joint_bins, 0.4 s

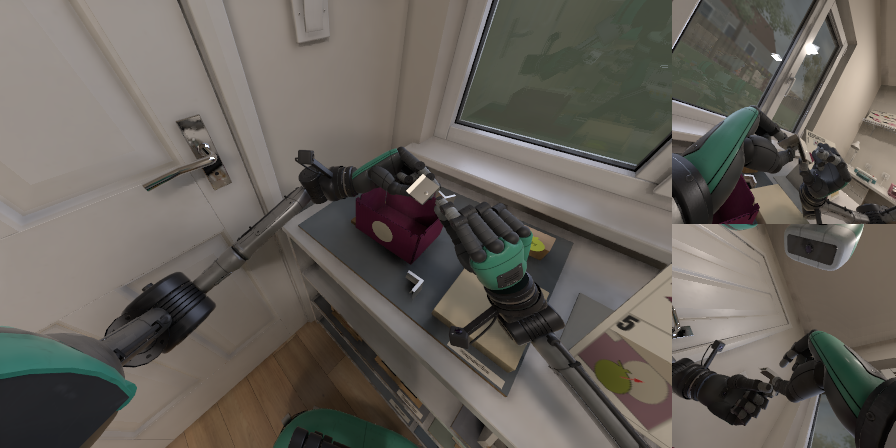R joints 14 34 -27 114 1 52 4, 450 -41 229, 67 67 31, -53 15 83, 8, tips 15 30 124, 15 63 125, 6 44 74, -10 40 66, -21 39 59. L joints 46 28 -34 91 136 -55 -19, 499 -22 227, -50 -86 -10, -72 47 -50, 0, tips 17 -37 124, 18 -53 126, 7 -45 63, -10 -43 56, -22 -42 51. Torso joints 174. Base. Camera 178 26 457, 65 24 -72, 28 -96 -6

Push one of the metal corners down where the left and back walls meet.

137 115 121 120 123 128 120 5 128 130 128 128 126 128 128 128 127 128 128 128 128 128 128 128 128 128 128 128 128 128 0 128 128 128 128 128 128 128 128 128 128 128 128 128 128 128 128 128 128 128
